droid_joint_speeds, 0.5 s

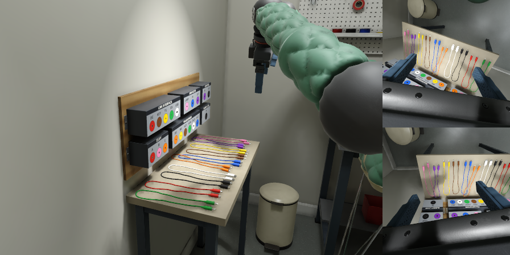R joints 120 56 -85 127 -67 98 -119, 553 -200 1223, 16 4 -99, -23 97 0, 110. L joints 111 63 -80 129 -60 83 -108, 540 190 1197, 6 -38 -92, 0 92 -39, 110. Torso joints 584. Base. Camera 424 1116 1321, 34 -89 -30, -93 -36 1

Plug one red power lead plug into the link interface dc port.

[0.00, 0.00, 0.00, 0.00, 0.00, 0.00, 0.00, 0.00, 0.12, -0.14, -0.13, 0.02, -0.24, 0.28, -0.22, 0.00, -0.001, 0.000, 0.000, 0.000]
